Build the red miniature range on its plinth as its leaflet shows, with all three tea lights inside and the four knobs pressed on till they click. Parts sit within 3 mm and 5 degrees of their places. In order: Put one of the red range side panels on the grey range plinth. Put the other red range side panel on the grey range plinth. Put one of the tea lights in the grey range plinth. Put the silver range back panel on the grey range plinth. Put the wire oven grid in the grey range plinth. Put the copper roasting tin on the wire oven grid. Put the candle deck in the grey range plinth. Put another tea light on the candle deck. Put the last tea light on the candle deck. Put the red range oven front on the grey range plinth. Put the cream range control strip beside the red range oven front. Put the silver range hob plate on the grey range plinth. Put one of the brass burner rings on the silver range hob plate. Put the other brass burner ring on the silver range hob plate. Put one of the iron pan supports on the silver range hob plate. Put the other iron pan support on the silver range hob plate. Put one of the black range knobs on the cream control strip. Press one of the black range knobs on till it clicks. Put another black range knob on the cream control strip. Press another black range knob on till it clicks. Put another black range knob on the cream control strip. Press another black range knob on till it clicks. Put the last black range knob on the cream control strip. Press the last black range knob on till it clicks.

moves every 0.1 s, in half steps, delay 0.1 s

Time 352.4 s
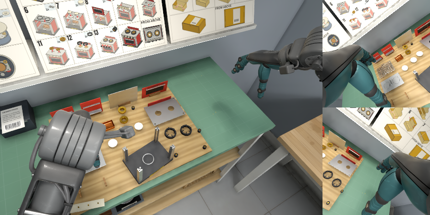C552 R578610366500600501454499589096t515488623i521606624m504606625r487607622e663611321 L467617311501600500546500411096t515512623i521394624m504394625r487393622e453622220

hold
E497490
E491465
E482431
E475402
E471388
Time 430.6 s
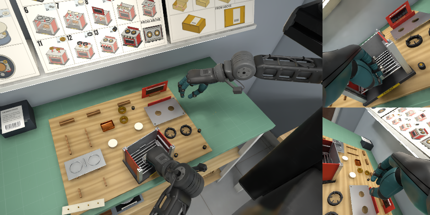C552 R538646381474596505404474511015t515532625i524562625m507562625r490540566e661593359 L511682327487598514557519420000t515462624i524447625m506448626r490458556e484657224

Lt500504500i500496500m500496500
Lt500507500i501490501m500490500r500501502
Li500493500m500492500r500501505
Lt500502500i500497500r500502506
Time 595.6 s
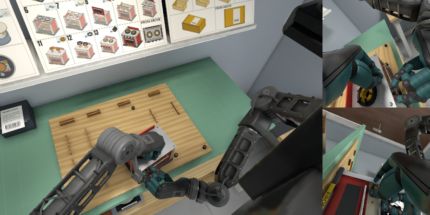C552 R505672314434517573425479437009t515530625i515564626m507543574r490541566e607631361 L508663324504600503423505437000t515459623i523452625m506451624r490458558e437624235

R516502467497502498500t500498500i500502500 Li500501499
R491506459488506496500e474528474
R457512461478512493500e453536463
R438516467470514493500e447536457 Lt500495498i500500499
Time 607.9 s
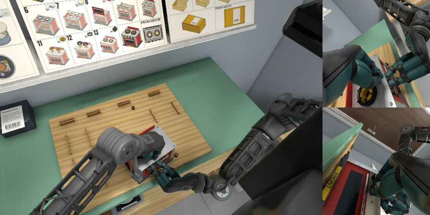C552 R511672320429497570432479430003t514532625i516557627m507544568r490542560e622633357 L508663324504600503423505437000t515458623i524452625m506451624r490458558e437624235

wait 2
Rt500506499i501493498 Lt500495499
Rt500502500i500498500 Li500501499
Rt500499500i500501500 Lt500494499
Rt500497500i499503500
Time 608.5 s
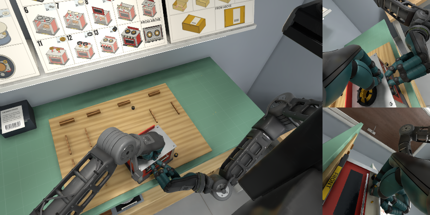C552 R511671320429497570432479430005t514531626i516558627m507544568r490542560e622633357 L508663324504600503423505437000t515459623i524452625m506451624r490458558e437624235

Rt500495500i499506500 Li499501499
Rt501494499i499514499m500500503r500499503 Lt500494499
Ri498516498m500500505r500499504
Rt501496498i499509498m500500502r500499504
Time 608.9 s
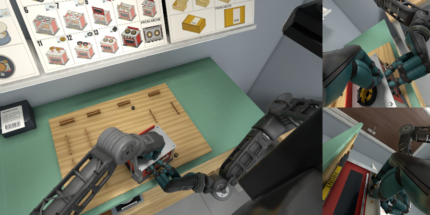C552 R511671320429497570432479430012t515526625i515563625m507544571r490541563e622633357 L508663324504600503423505437000t515459623i523452625m506451624r490458558e437624235

Ri500505499m499500502
Ri500503500m499500502r500500502
Rt500504501
Rt500505501i499503501 Li500501499
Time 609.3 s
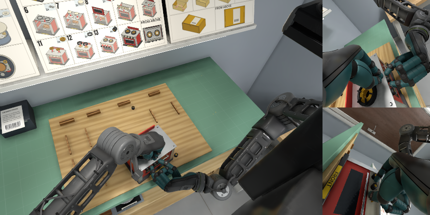C552 R511671320429497570432479430014t515525624i516564624m506544573r490540566e622633357 L508663324504600503423505437000t515458623i523452625m506451624r490458558e437624235

Rm500500501 Lt500495498
Li500500499
Ri499504502
hold
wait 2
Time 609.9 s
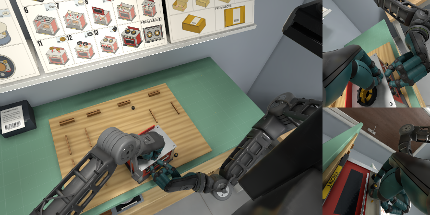C552 R511672320429497570432479430010t515529624i515564625m506543574r490540566e622633357 L508663324504600503423505437000t515459623i524452625m506451624r490458558e437624235

hold
R502502501 Lt500494499
R505502504 Li499501499
hold
R504500501
R508500493
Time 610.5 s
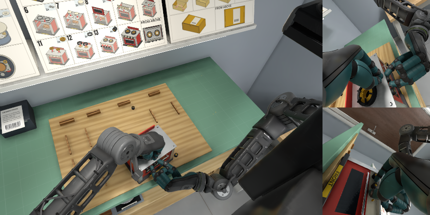C552 R512672321429497570432479430011t515529624i515566626m506544574r490540566e622633357 L508663324504600503423505437000t515459623i523452625m506451624r490458558e437624235

R515500483
R519500477i500499500 Lt500494499
R518500479t500495500i500502499
R506498482496502505500
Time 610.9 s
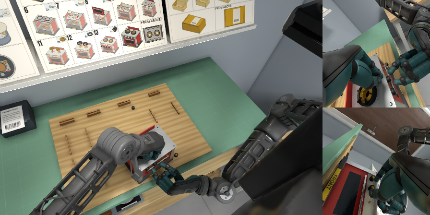C552 R514672317429497570432479430012t515528624i515567626m506544574r490540566e624634356 L508663324504600503423505437000t515458623i523452625m506451624r490458558e437624235

R493496485494506508500 Li500501499
R487492488493506510500t500499500
R485492489493506510500 Lt500495498i500501499
R485494489492506511500 Li500500499
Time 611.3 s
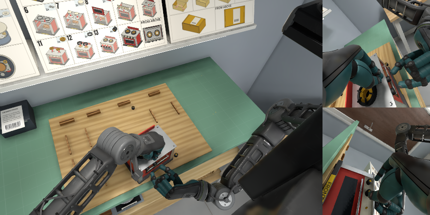C552 R512670315432495573431472434017t515524624i515569625m506544574r490540566e621638353 L508663324504600503423505437000t515458623i523452625m506451625r490458558e437624235

R487494488493506510500
R491496496495504506500 Lt499496498
R496498502 Lt499496499
Lt500495499
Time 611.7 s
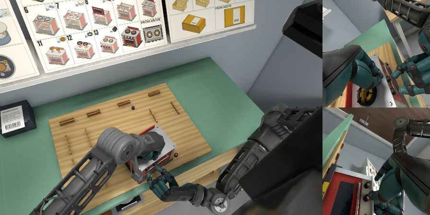C552 R509669313434495575431466437017t515524624i515569625m506544574r490540566e618640350 L508663324504600503423505437000t515459622i524452625m506452624r490458558e437624235

hold
Li500501499
Lt500494499
Li499502499
Li499501499
R503500502
hold
R501498506
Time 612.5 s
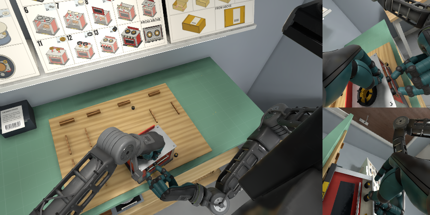C552 R509669314434495575431466437017t515524624i515569625m506544574r490540566e618640351 L508663324504600503423505437000t515458623i523452625m506451624r490458558e437624235

R497496508 Li500501499
R493496512
R491496516e490494510 Lt500495498i500500499
R486496522
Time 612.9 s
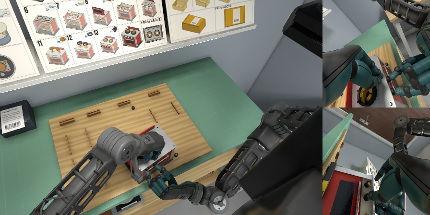C552 R509669314434495575430466437017t515524624i515569625m506544574r490540566e617640351 L508663324504600503423505437000t515458623i524452625m506451624r490458558e437624235

hold
Lt500495499
R489494519503500502500
Lt501494499
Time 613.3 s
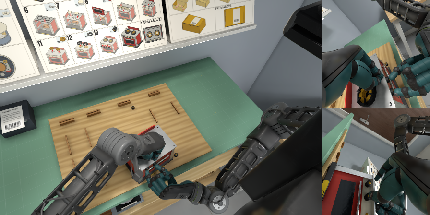C552 R508669315434496575430466437016t515525624i515569625m506544574r490540566e617640352 L508663324504600503423505437000t514459623i523452625m506451624r490458558e437624235

Rt500499501
Li500501499
Lt501494499i499501499
R495496511t500498501
R500498503
R506498495 Lt501494499
